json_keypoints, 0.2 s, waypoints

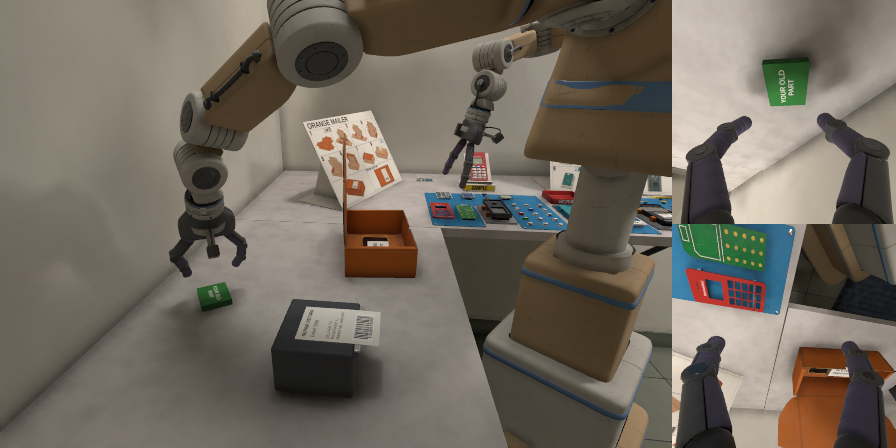R 367 -111 145, 17 21 -96, -73 68 2, 126, tips 0 -74 146, 0 74 147. L 495 533 71, 38 -13 -91, 32 95 0, 73, tips 0 45 146, 0 -44 147. Base. Camera -129 795 412, 67 -64 -38, -69 -72 -1
{"right": {"points": [346.5, -136.8, 261.0, 420.2, -160.5, 143.8, 312.9, -61.5, 147.2], "thumb": [0.0, -74.2, 146.0], "index": [0.0, 73.7, 146.7]}, "left": {"points": [449.3, 548.9, 180.5, 510.2, 576.8, 70.6, 480.0, 488.8, 70.9], "thumb": [0.0, 45.2, 146.0], "index": [0.0, -44.4, 146.7]}, "base": [0.0, 0.0, 0.000]}

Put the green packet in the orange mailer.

{"right": {"points": [346.6, -136.8, 260.9, 420.4, -160.6, 143.7, 313.0, -61.5, 147.1], "index": [0.0, 73.2, 147.0]}, "left": {"points": [449.0, 549.5, 174.3, 510.0, 577.7, 64.4, 479.7, 489.3, 64.7], "thumb": [0.0, 45.4, 146.0], "index": [0.0, -44.5, 146.4]}}
